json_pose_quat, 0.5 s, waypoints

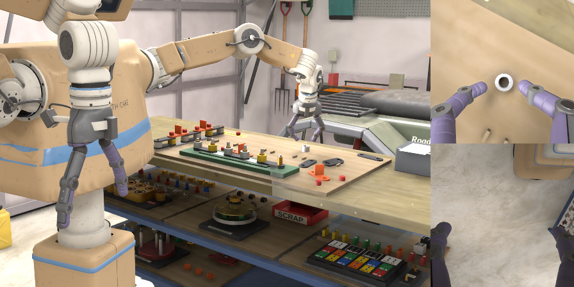R 309 -354 188, 0 0 -100, 0 100 0, 126, tips 0 -74 146, 0 74 147. L 347 750 61, -9 32 -94, 97 26 -1, 39, tips 0 28 146, 0 -27 146. Base. Camera 787 -984 469, -39 89 -24, 91 41 1
{"right": {"position": [0.309, -0.354, 0.188], "rotation": [0.000, 0.000, -1.000, 0.000], "gripper": 0.126, "thumb": [0.000, -0.074, 0.146], "index": [0.000, 0.074, 0.147]}, "left": {"position": [0.347, 0.750, 0.061], "rotation": [0.138, -0.600, -0.781, -0.102], "gripper": 0.039, "thumb": [0.000, 0.028, 0.146], "index": [0.000, -0.027, 0.146]}, "base": [0.000, 0.000, 0.000]}

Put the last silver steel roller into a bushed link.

{"left": {"position": [0.347, 0.752, 0.042], "rotation": [0.137, -0.601, -0.780, -0.107], "thumb": [0.000, 0.026, 0.146], "index": [0.000, -0.025, 0.146]}}
